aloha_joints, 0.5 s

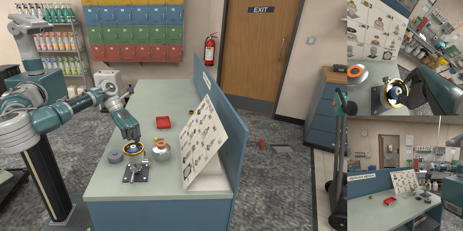R joints 99 58 -92 118 59 -98 96, 526 -237 187, 1 0 -100, 77 -64 1, 16, tips 15 25 124, 16 68 125, 6 43 74, -10 40 66, -21 39 60. Torso joints 691. Base. Camera 701 -906 648, -1 89 -46, 100 0 -1
[1.729, 1.017, -1.598, 2.060, 1.038, -1.711, 1.670, 0.16, 0.015, 0.025, 0.124, 0.016, 0.068, 0.125, 0.006, 0.043, 0.074, -0.010, 0.040, 0.066, -0.021, 0.039, 0.060, 0.691, 0.000, 0.000, 0.000]

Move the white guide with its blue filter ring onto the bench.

[1.709, 1.020, -1.605, 2.067, 1.017, -1.699, 1.683, 0.20, 0.015, 0.023, 0.124, 0.015, 0.071, 0.125, 0.005, 0.043, 0.074, -0.010, 0.040, 0.067, -0.021, 0.039, 0.060, 0.691, 0.000, 0.000, 0.000]
